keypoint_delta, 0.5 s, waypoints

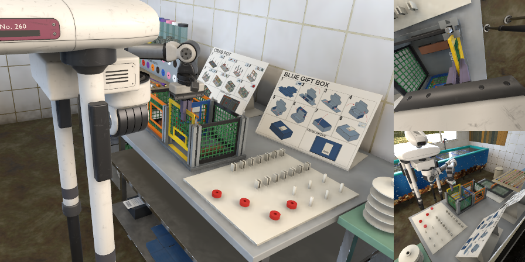R -12 435 1094, 0 100 0, -86 0 -52, 4. Base. Camera 1405, 3 41 91, 100 -6 0

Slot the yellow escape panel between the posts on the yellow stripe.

R500534500496500498504500502
